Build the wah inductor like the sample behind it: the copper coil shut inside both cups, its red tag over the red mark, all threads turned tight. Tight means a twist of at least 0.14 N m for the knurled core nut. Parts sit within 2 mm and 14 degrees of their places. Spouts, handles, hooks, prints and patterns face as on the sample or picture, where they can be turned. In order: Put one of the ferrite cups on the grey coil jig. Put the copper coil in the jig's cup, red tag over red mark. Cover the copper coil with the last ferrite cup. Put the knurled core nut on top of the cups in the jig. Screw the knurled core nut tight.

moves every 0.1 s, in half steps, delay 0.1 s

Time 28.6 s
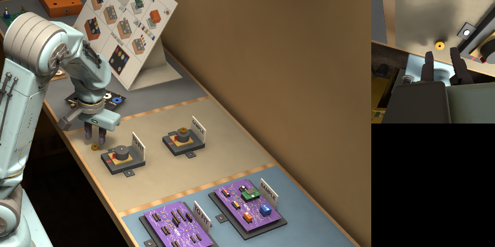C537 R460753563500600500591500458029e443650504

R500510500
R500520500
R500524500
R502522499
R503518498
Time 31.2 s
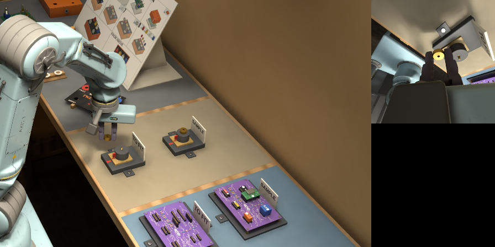C537 R471746556500600500600500508019e439649497

R540488469500438500500
R533494474500452500500
R521502484500470500500
R510506493500484500500
R503506498
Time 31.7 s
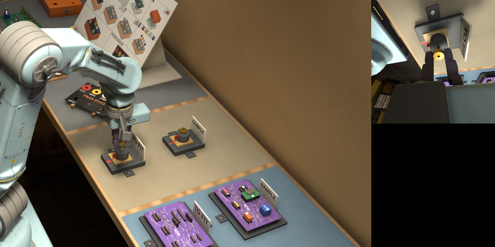C537 R480745549500600500587500549019e441649492

hold
R498502501
hold
hold
R502504499
R502508499
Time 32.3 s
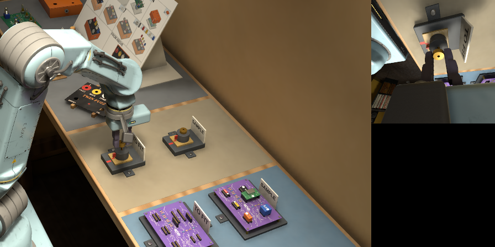C537 R480745549500600500587500550019e442649492

R500510500
R500510500
R500510500
R500510500
hold
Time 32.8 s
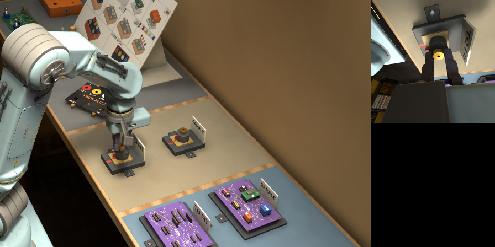C537 R480748549500600500587500550019e445650492

hold
R498502501500524500500
R498502504500554500500
R499502506500578500500
R500502507500594500500
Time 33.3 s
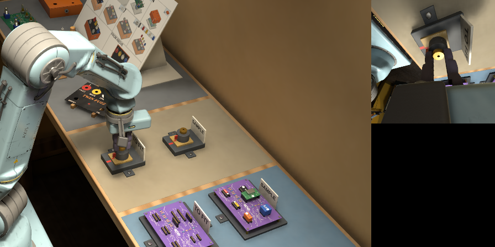C537 R480748549500600500595500532019e444650493

R503502508500600500500
R503502508500602500500
R504502507500604500500e502500511
R506502506500606500500e504502509
R508502504500604500500
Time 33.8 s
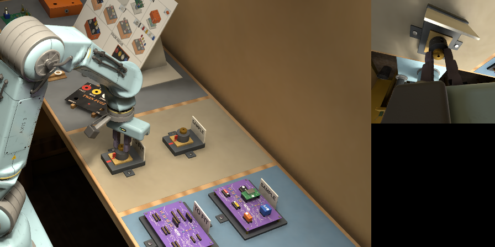C537 R480748551500600500582500443019e442649497

R509502503497604499500
R510502501498604501500
R509502499500602500500
R511502498499606498500
R509502496499604498500
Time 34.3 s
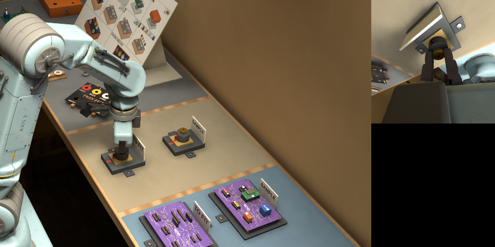C537 R482748552500600500490500400019e441649501

R508502494500604500500
R507502493500602500500
R506502491498602501500
R505502489498602501500
R502502489499604498500
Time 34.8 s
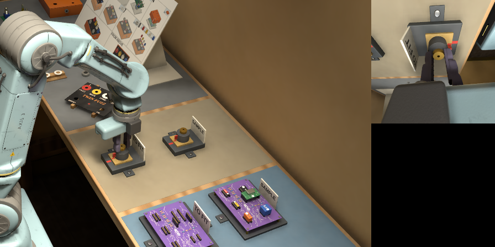C537 R484748551500600501417500444019e440649502

R501502490499604498500
R499502488498602501500e498500497
R498502489498602501500
R496502491500600500500
R496502493500576500500
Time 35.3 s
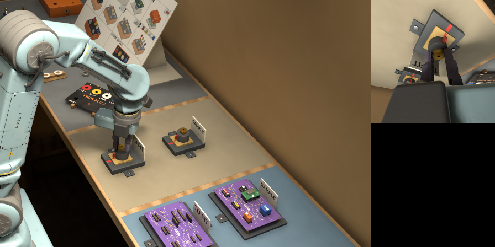C537 R484748549500600500407500537019e438649503

R497502495498550501500
R498502497498526501500
hold
hold
R499502498500500500510
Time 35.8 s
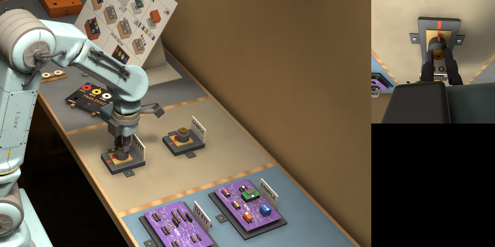C537 R484748548500600500430500571019e437649503

R499502498500500500508
hold
hold
R500500500500496500500
R504498499500474500500
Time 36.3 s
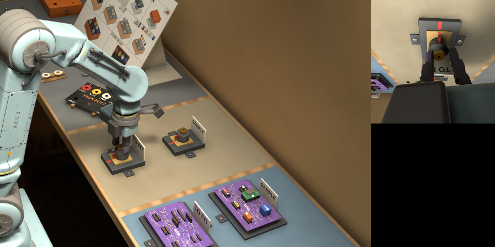C537 R483749548500600500430500571027e437649503

R508496502500448500500
R508496504500424500500
R504498509500406500500
R502500511500396500500
R501500512500396500500
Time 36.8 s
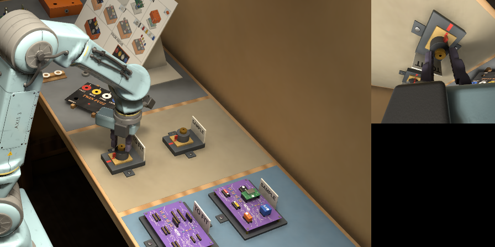C537 R485748549500600500403500523027e438649503

R498500511500396500500
R495500511500396500500e513502494
R496500508500396500500
R494500506501396502500
R490500507500396500500
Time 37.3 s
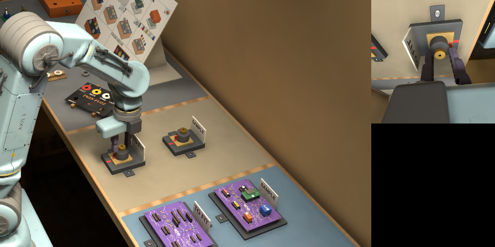C537 R484748552501600500427501432027e441649502

R489500505500394500500
R489500502500396500500
R490500499500396500500
R489500498500396500500
R489500495500398500500e504500488
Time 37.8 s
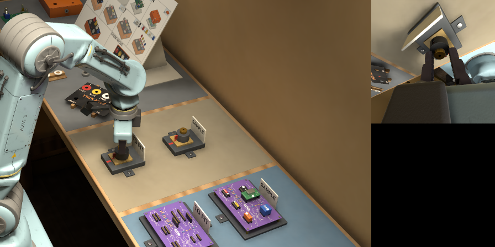C537 R481748553500600500517500401027e441649500

R491500494500400500500
R493500493500402500500
R493500493500400500500
R496500491500400500500
R498500489500398500500
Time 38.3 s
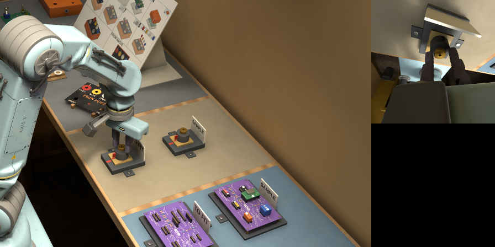C537 R479748551500600500590500456027e441649497

R499500488501398502500e508502480
R502500489501398502500e515504476
R505500489500396500500e518504476
R504500492500390500500e524506475
R507500493500392500500e531510470
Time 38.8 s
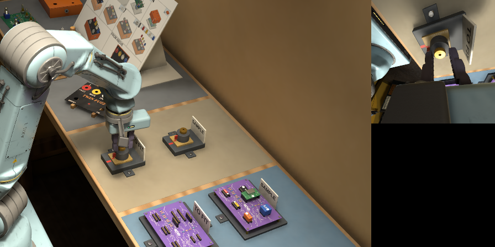C537 R479748548500600500586500550027e444650492

R510500493501392502500
R509500496501414502500
R508500502500440500473
R503500505500470500500
R501500502500490500500
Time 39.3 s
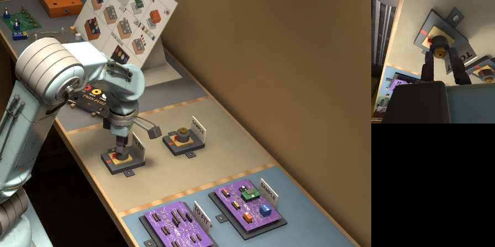C537 R482748547500600500516500599021e454653485

R500500500
hold
R497500499500518500500
R496500501500544500500
R494500502500572500500
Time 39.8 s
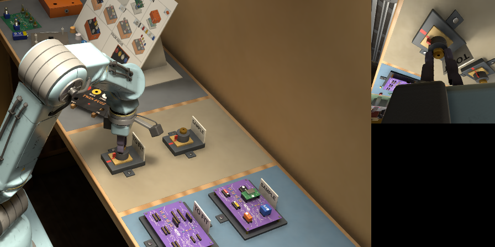C537 R482748548500600500519500598019e453653485

R492500503500596500500
R493500504500608500500
R494500506499608498500
R497500507499608498500
R498500508499606498500
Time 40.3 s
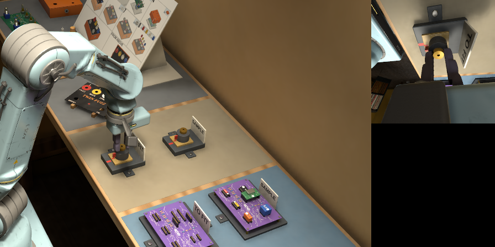C537 R480748549500600500587500549019e444650493

R500500507499604498500
R502500506500602500500
R503500508500600500500
R504500507498600501500
R506500506498600501500
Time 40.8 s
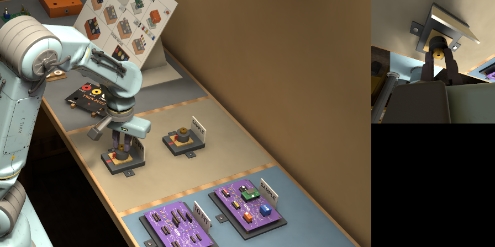C537 R480748551500600501589500455019e440649498

R508500504499602498500e506500506
R508500502499604498500
R510500501498604501500
R509500499498604501500
R509500496499604498500
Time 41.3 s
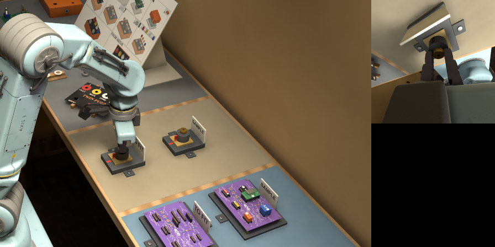C537 R481748552500600501513501401019e441649500

R509500496499606498500
R508500494498604501500
R507500493498604501500
R506500491498604501500
R505500489498606501500
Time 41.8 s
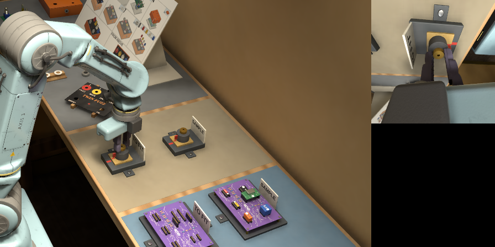C537 R484748552500600501425501434019e440649502

R502500489498604501500
R501500490498604501500
R498500489498604501500
R498500489498604501500
R496500491498590501500
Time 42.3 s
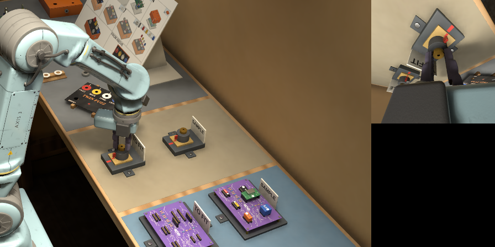C537 R484748549500600501407500537019e437648503

R496500493498562501500
R497500495500538500500
hold
hold
hold
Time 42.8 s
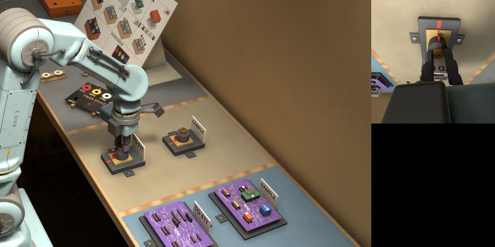C537 R484748548500600501430500571019e436648503

R499500498498500501510
R499500498498500501508
R500500500500498500500
hold
R502500499500486500500
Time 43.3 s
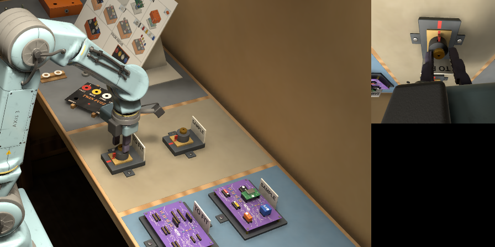C537 R484748548500600500430500571027e436648503

R504500499500462500500
R507500503500434500500e513504494
R506502508500412500500
R504500509500400500500
R501500512500398500500
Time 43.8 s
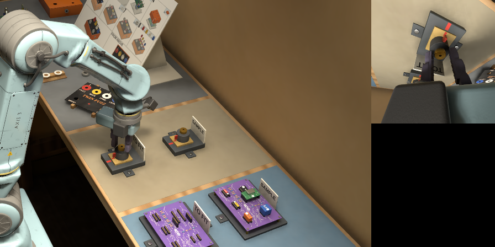C537 R485748549500600500403500524027e439649503

R499500510500396500500
R499500510501394502500
R495500511501394502500
R493500507500398500500
R490500507500398500500
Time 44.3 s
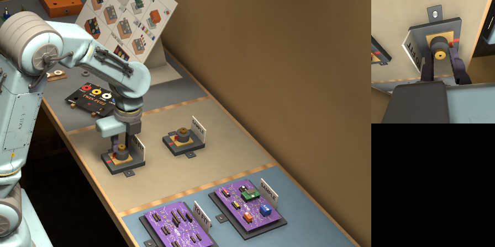C537 R484748552500600501421500439027e440649502

R489500505500394500500e508500490
R491500504500394500500
R490500499500396500500
R488500501500398500500
R491500497500398500500
